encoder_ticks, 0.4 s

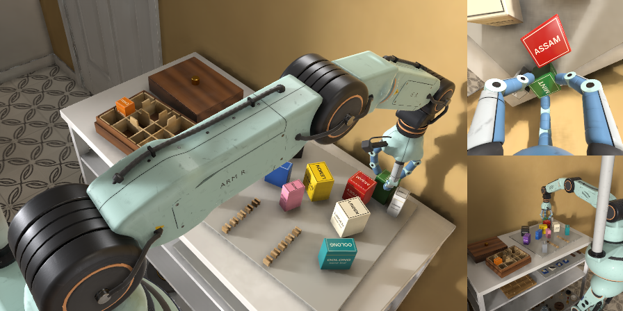R joints 6 71 41 0 64 -37, 690 -75 82, 0 0 -100, 86 50 0, 40, tips 0 -28 146, 23 13 146, -25 15 146. Torso joints 322. Base. Camera -77 -302 824, 51 49 -71, 73 -68 5
2118,2857,2515,2053,2775,1632,40,0,-28,146,23,13,146,-25,15,146,322,0,0,2048

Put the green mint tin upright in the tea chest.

2116,2790,2545,2053,2812,1633,25,0,-17,142,10,5,140,-11,6,140,322,0,0,2048
